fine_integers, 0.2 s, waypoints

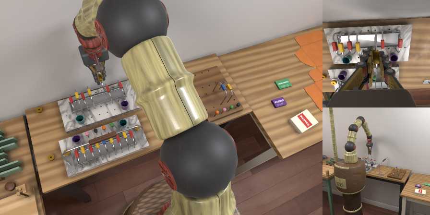R 659 137 174, -1 -1 -100, 11 -99 1, 11. Base. Camera 85 142 1005, 40 -22 -89, -30 -95 10
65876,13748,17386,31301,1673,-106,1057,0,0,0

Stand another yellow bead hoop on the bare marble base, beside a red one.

65933,14031,13775,31331,1677,7,0,16,-3,1
